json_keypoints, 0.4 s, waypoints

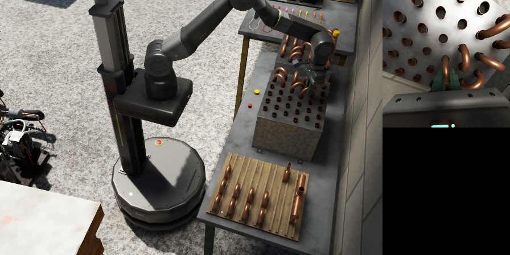R 685 140 234, 0 0 -100, -49 87 0, 14. Base. Camera 601 -1128 1254, -23 64 -73, 94 33 0
{"arm": {"points": [686.0, 140.5, 354.2, 693.7, 125.8, 234.2, 677.2, 155.1, 234.3]}, "base": [0.0, 0.0, 0.000]}

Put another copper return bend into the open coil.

{"arm": {"points": [685.0, 140.5, 348.2, 690.4, 131.8, 228.3, 680.5, 149.2, 228.2]}, "base": [-0.2, -0.1, 0.000]}
